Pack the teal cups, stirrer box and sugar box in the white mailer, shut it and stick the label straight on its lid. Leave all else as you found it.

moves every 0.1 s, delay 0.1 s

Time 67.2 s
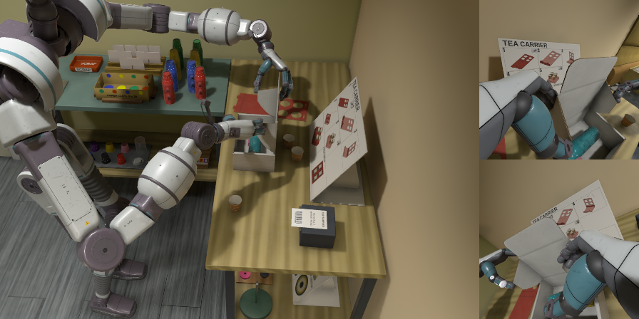C545 R506766563512546588598510482084t521506654i530610655m506609654e408769429 L530773610470571436410500543079t521491653i530392655m506393654e416737691

R496506503488499500500 L495502499500500497500i501502500
R491510502490499497500m500501500 L491504499500500492500e486498508
R486513501493499493500 L487507500500500488500
R483518500494500490500 L484509500500500485500i500502500
R484520501493500489500i499501500 L484510500499500483500
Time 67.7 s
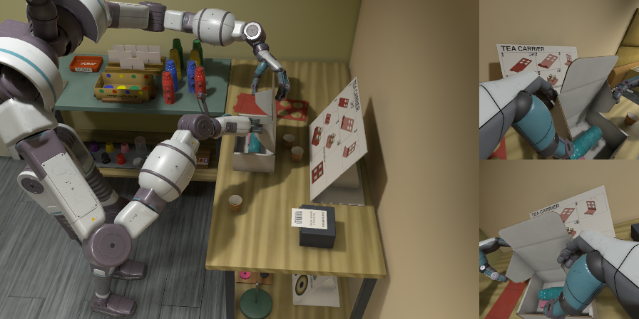C545 R501771564515561578598499482084t521506654i531610655m506610655e409770430 L526775610480575436411513543078t521491653i530392655m506393654e406737695

R485522501493500490500m499500500e480514502 L485511499499500482500
R486524501493501490500i498501499e479513502 L486513500500500483500
R487526500495501493500 L487513502500502489500
R488528499498500497500i497501499 L487513502501504495500i500504500
R490528499 L489511503502505499500t500501500i500505500
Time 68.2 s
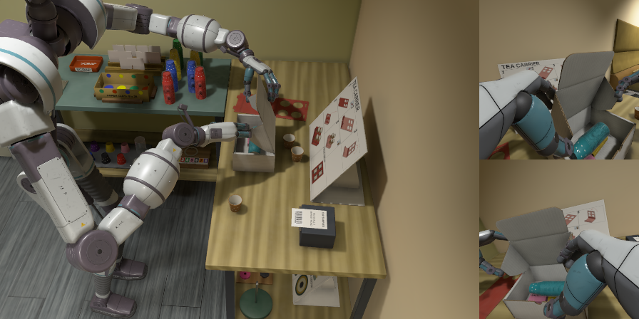C545 R494780564527565571596480482084t521506654i532610654m505610655e399775431 L520780611500577436417536543078t522490653i530390654m506393654e394741697

R493523498500500501500i497501500m501501500 L491510503502505502500i500508501
R492511499 L496505503i500508501
R489499498i501500501 L500500503500500500500
R488495496500500500500 L501498504500499499500
R488495492e494496490 L501498504499498499500i500501500
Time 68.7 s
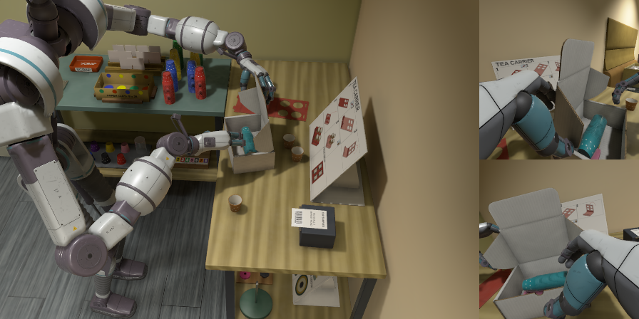C545 R489788563527565571596479482084t521506654i528611654m506610655e391779430 L516783612497578438420536548076t521491653i530396655m506393654e392742697

R490496487e493493486 L502499504499497499500i500499500
R494498485e492492485 L501500502i500497500
R497499490e495494490 L501499501i500496500
Re499498496
hold
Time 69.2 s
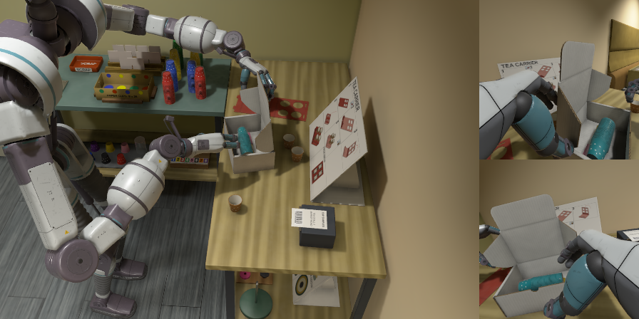C545 R484786557527565571596479482084t521506654i529610655m506610655e388776424 L517782614500578437419537545077t521491653i530394655m506393654e391742697

hold
R500502506 L503498503t500500499
R500505513500499499500 L506496506
R501510524501498498500 L509493509499500501500
R502512533501498497500e505515527 L512492512499499503500
